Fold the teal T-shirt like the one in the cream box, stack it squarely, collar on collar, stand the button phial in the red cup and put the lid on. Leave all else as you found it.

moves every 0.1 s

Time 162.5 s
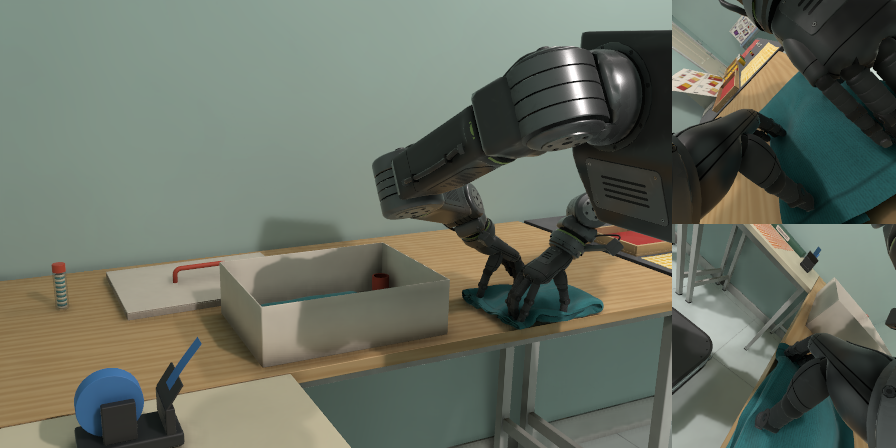C514 R594616551500600500408500460081t514493603i518589604m503589605r489590602l476588586e678535564 L582615579501600501408501460081t512511603i517420607m503410605r489410602l477412586e528549509

Li500500499
R500500499 Li500499499
Li500498499
hold
Li499500500
Lm500500501
Rm500500501 Li500501501
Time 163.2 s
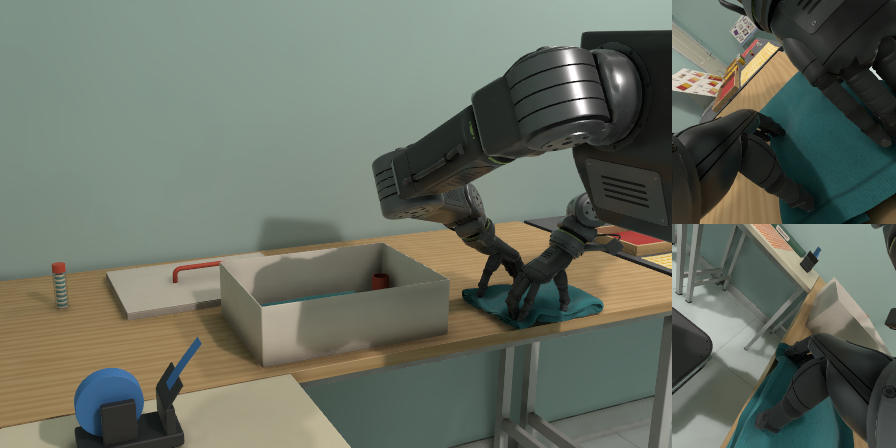C514 R594616551500600500408500460081t513493603i518589604m503589605r489590602l476588586e678535564 L582615579501600501408501460081t512511603i517419606m503410605r489410602l477412586e528549509

Li500502501
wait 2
Rm501500500 Li500501500
Rm501500499
Li500500499m500500499
Li501500500
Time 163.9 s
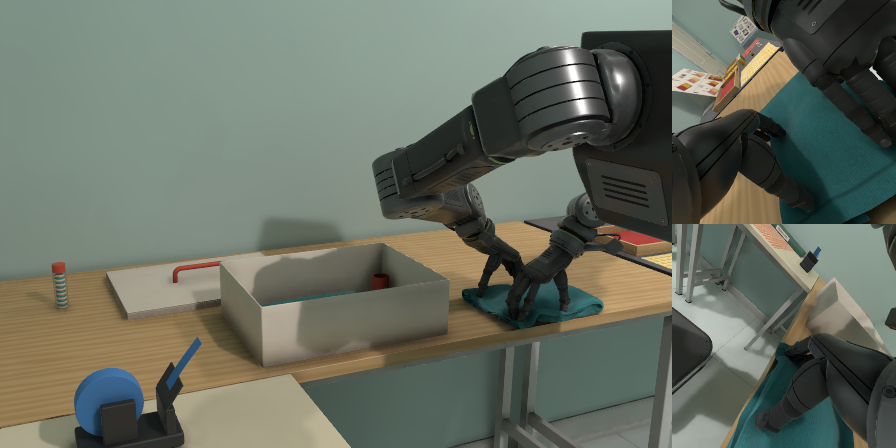C514 R594616551500600500408500460081t513493603i518589604m504590605r489590602l476588586e678535564 L582615579501600501408501460081t512511603i517420606m503410605r489410602l477412586e528549509

hold
hold
Rm500499500 Li500501500
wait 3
Rm499500501 Li500502501
hold
Li500501500
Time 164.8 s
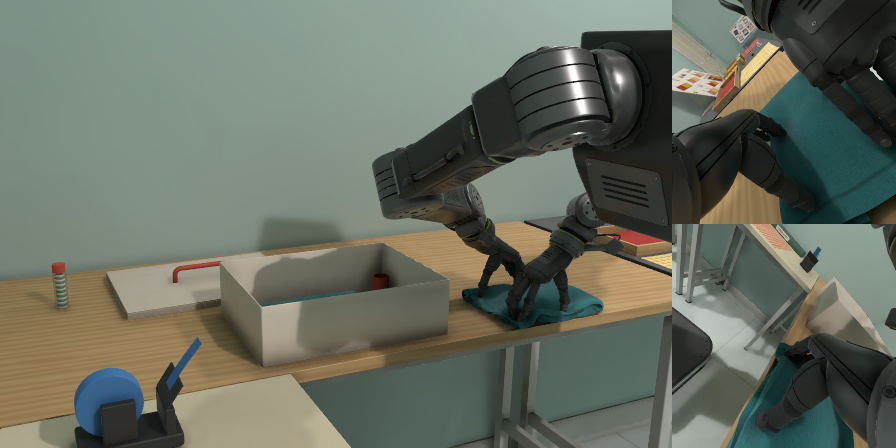C514 R594616551500600500408500460081t513493603i518589604m503590606r489590602l476588586e678535564 L582615579501600501408501460081t512511603i518420607m503410605r489410602l477412586e528549509

Lm500500501
Li499500500
hold
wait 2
Li500500499
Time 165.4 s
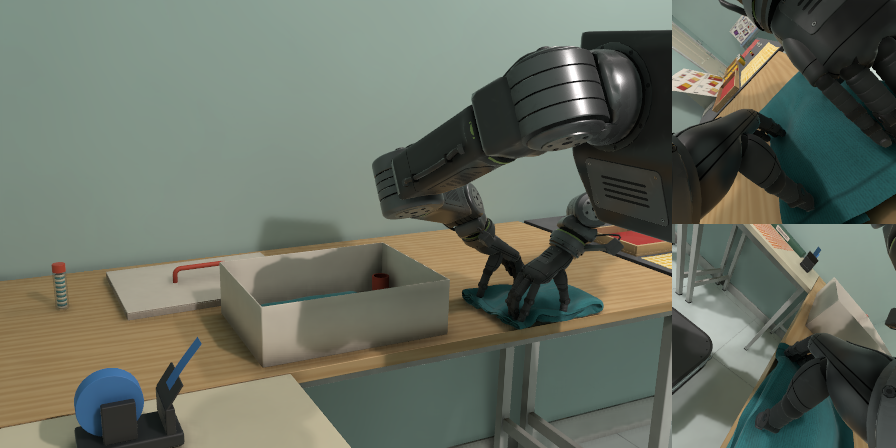C514 R594616551500600500408500460081t513493603i518589604m503590606r489590602l476588586e678535564 L582615579501600501408501460081t512511603i517420606m503410606r489410602l477412586e528549509

Rm500500499 Li500499500
Lm500501500
hold
Rm501499500
Li501499499m500501499
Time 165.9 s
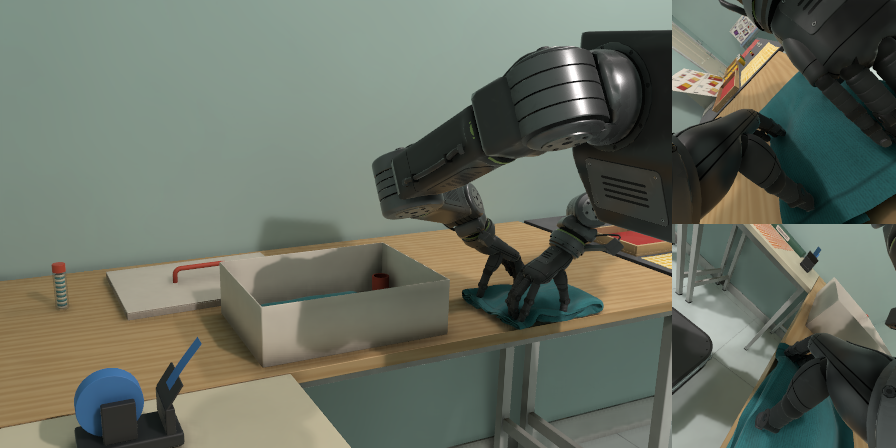C514 R594616551500600500408500460081t513493603i518589604m503590605r489590602l476588586e678535564 L582615579501600501408501460081t512511603i517419606m503410606r489410602l477412586e528549509

Li501498499
hold
Rm500500501
L500500499m500500501
Li500500501
hold
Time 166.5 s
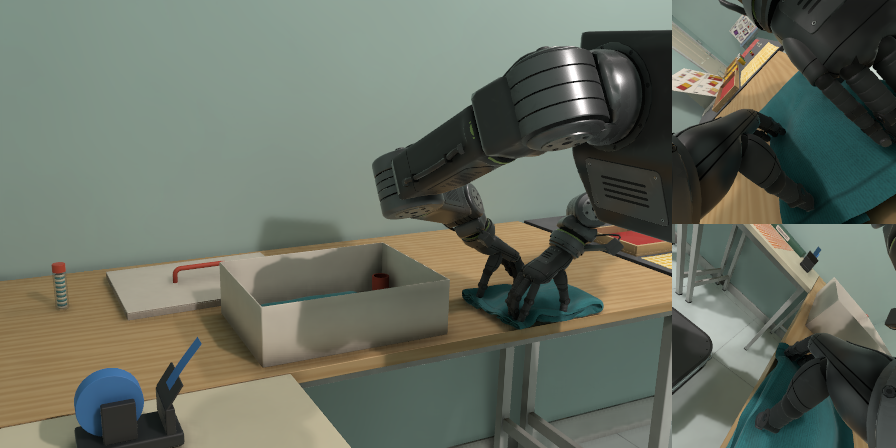C514 R594616551500600500408500460081t513493603i518589604m504590605r489590602l476588586e678535564 L582615579501600501408501460081t512511603i518418606m504410605r489410602l477412586e528549509

Li500501500
Li500499499
Lm499501500
Li500498499
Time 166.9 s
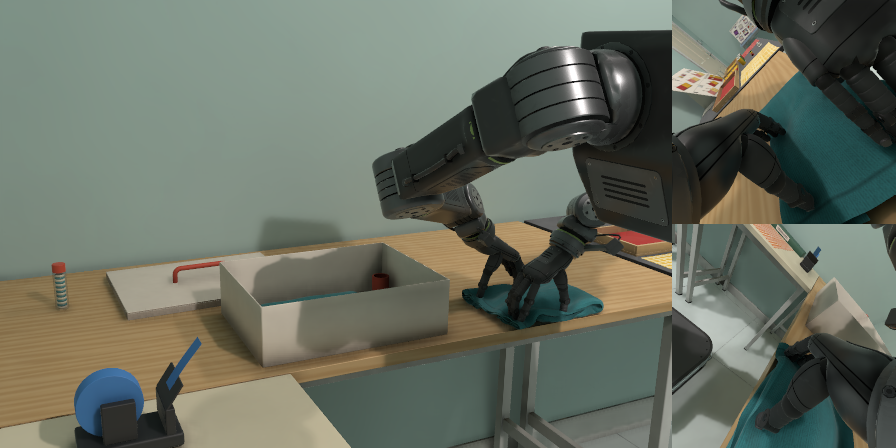C514 R594616551500600500408500460081t513493603i518589604m504590606r489590602l476588586e678535564 L582615579501600501408501460081t512511603i518418606m503410605r489410602l477412586e528549509

Rm499499500
Li499500500
Li500501501
Li500502501
Li500501500
hold
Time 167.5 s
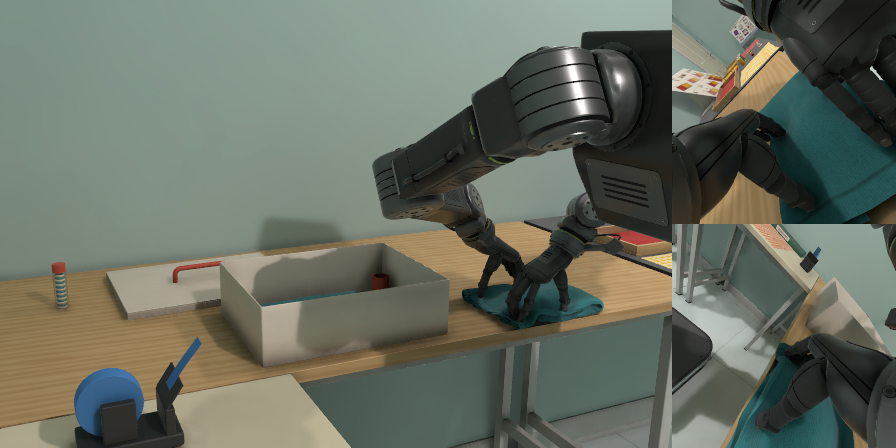C514 R594616551500600500408500460081t513493603i518589604m503589605r489590602l476588586e678535564 L582615579501600501408501460081t512511603i517419606m503410605r489410602l477412586e528549509

Lm500500501
Rm501500500
Li500501500
Li500502501
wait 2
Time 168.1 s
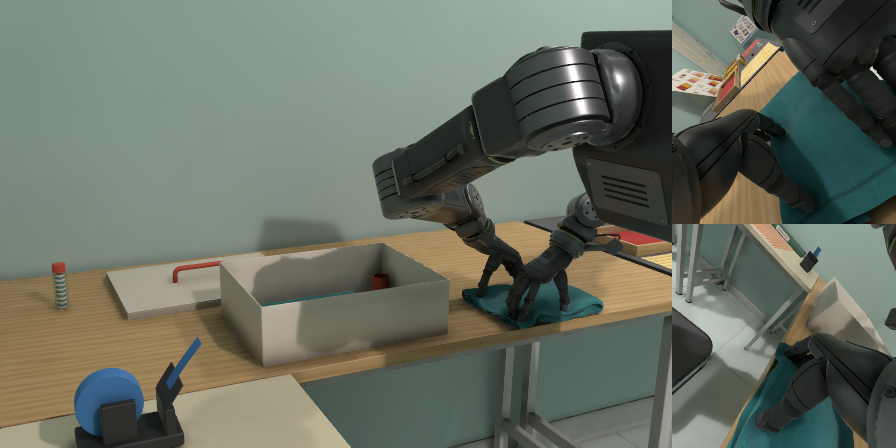C514 R594616551500600500408500460081t513493603i518589604m504590605r489590602l476588586e678535564 L582615579501600501408501460081t512511603i517419606m503410606r489410602l477412586e528549509

Lm500500499
hold
Rm500500499 Li501500500
R500499499
R500493499 Li500499499
R500485499
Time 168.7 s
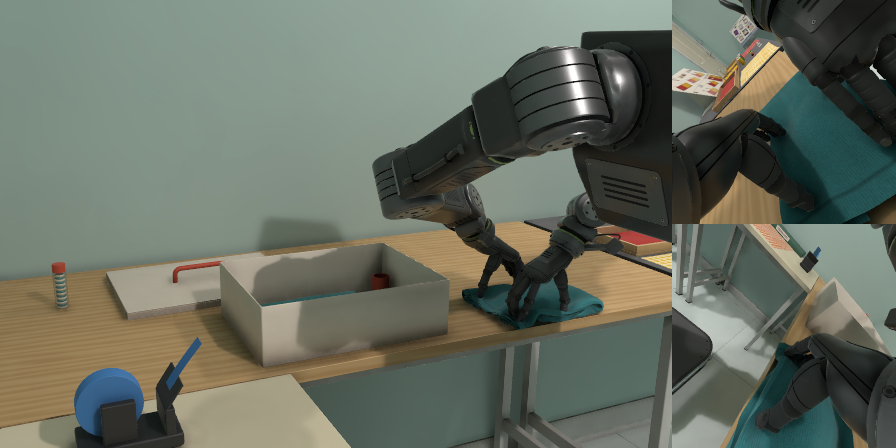C514 R594616551500600500408500460081t513493603i518589604m504590604r489590602l476588586e678535564 L582616579501600501408501460081t512511603i518418606m503410605r489410602l477412586e528549509

R501478499500501500500m500500501
R501473499t499497501 Li500501501
R502471499499502500500 Li500502501
R503470500t500497500 Lm500501501
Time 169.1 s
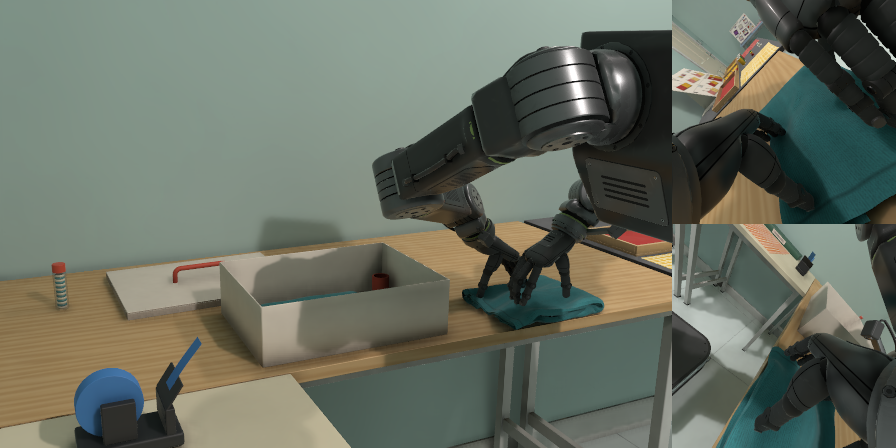C514 R594607552500600500408500461081t513490603i518589604m504590605r489590602l476588586e681530564 L582616579501600501408501460081t512511603i517418606m503410605r489410602l477412586e528549509

R504472501499504500500t500499500 L500500497i500501500
R504473502500507500500 L501500495
R505475502500510501500 L502500493i500500499
R506476504500512502500e516486496 L503500492i501500500
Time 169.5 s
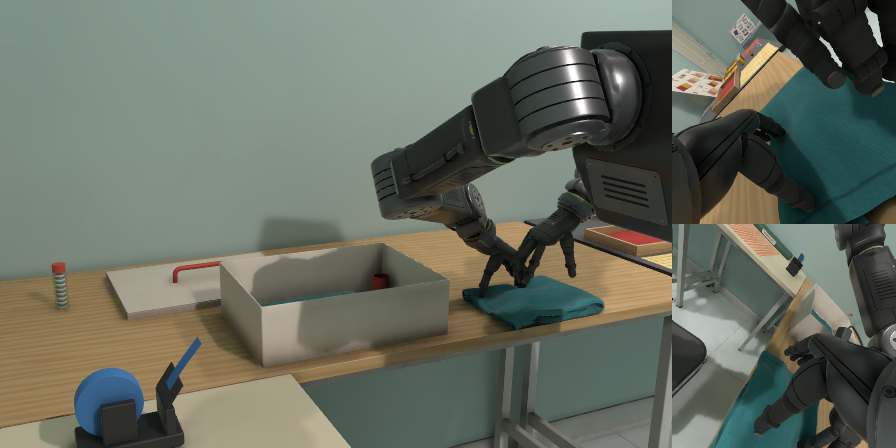C514 R596598553499600500405499468081t512489603i518589604m504590605r489590602l476588586e686526563 L582615578501600501408501460081t512511603i517419606m503411606r489410602l477412586e527549508

R507478506500514503500 L504500490i500501500
R507479508499515503500 L504500489i500502501
R508481510499515502500 L505500488
R509483511500514502500 L504500488
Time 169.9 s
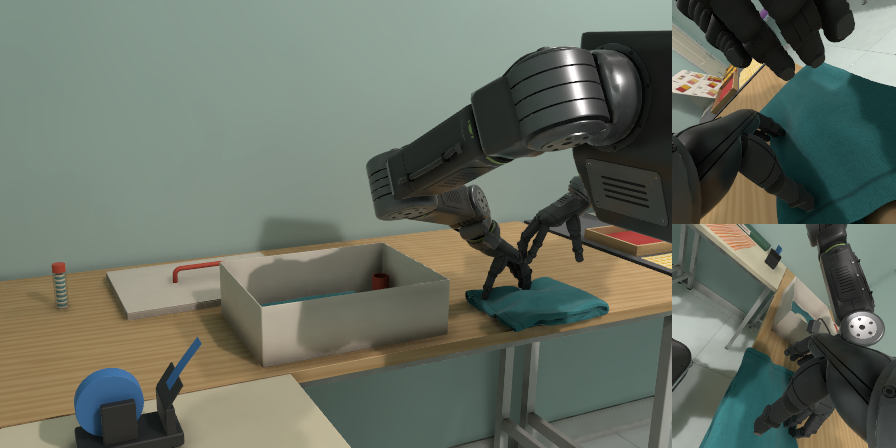C514 R598591555496600500401496485081t512489603i518589604m504590605r489590602l476588586e692522561 L584615575501600501408501460081t512511603i517419606m503411606r489410602l477412586e525549507

R509485512500513502500 L504500488m501500500
R509488512500512502500 L504500488i501500500
R508491512500512502500 L504500490
R508493511500511502500 L503501491
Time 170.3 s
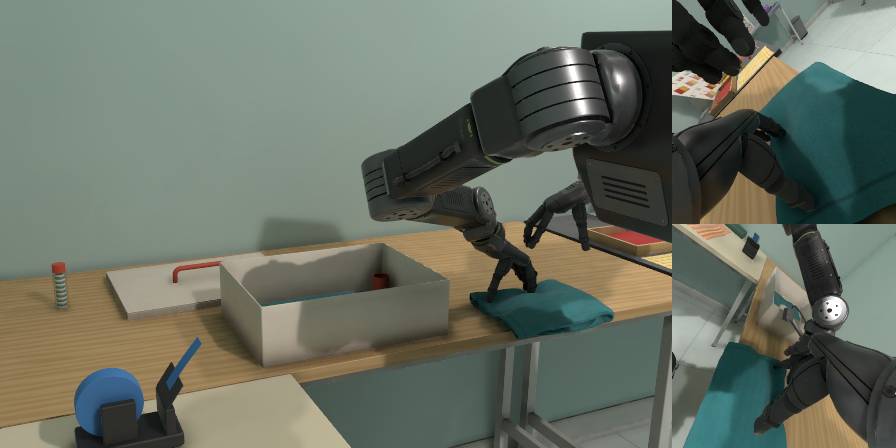C514 R601586560493600500400493500081t512489603i518589604m504590605r489590602l476588586e698521558 L585615572501600501408501460081t512511603i517419606m504411605r489410602l477412586e523549506

R507496510500509502500 L502501493
R507497509500508502500 L501500494
R504498506 L501500496
R502499503500503500500 Li500499500
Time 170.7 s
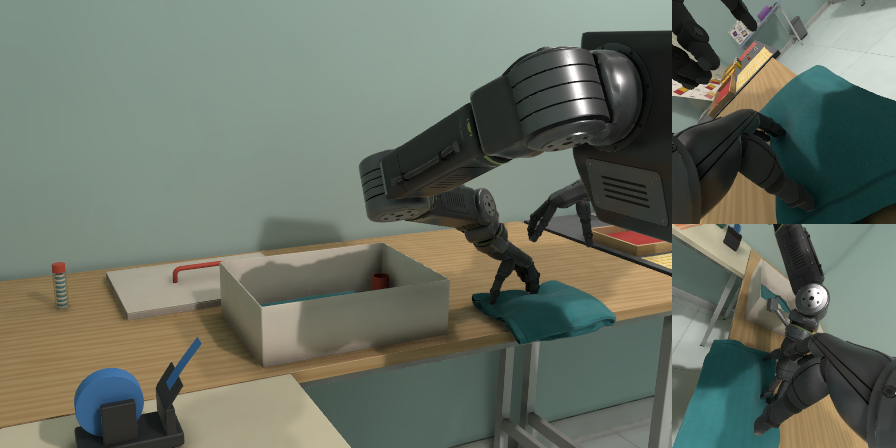C514 R604585564491600501401491510081t512489603i518589604m504590605r489590602l476588586e701522556 L586615570501600501408501460081t512511603i518419606m504410605r489410602l477412586e522550505

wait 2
Lm500500499
hold
Li500499499
hold
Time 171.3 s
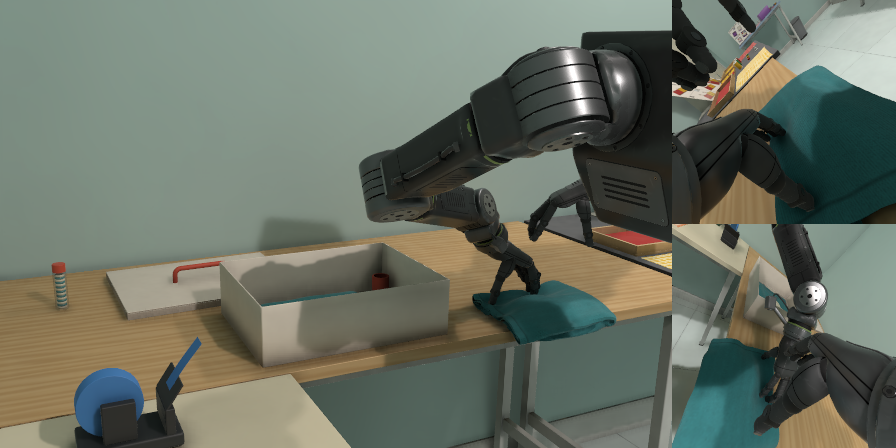C514 R604585564492600501401492511081t512489603i518589604m504590605r489590602l476588586e701522556 L586616570501600501408501460081t512511603i517418606m504410604r489410602l477412586e522550505

Li501498499
Li501500500m500500501
Li501500500
hold
Li500501501
Li500502501
